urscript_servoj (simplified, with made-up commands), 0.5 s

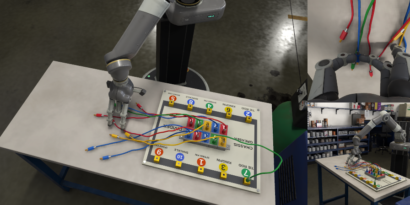R joints 21 51 -31 95 25 48 -53, 492 -410 37, 4 -2 -100, 86 -51 5, 5, tips 0 -17 158, 30 98 175, 0 11 160, -30 97 175. Torso joints 810. Base. Camera 1084 -405 919, -55 12 -83, 22 98 0
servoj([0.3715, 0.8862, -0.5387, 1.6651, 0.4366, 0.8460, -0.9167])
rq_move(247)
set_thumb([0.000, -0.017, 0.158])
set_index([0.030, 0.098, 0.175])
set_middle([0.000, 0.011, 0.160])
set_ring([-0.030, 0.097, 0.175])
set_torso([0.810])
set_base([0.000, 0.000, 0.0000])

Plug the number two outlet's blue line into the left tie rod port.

servoj([0.3486, 0.8320, -0.5647, 1.6777, 0.3894, 0.8932, -0.9040])
rq_move(255)
set_thumb([0.000, -0.006, 0.152])
set_index([0.030, 0.104, 0.172])
set_middle([0.000, -0.006, 0.150])
set_ring([-0.030, 0.103, 0.172])
set_base([0.000, 0.000, 0.0003])
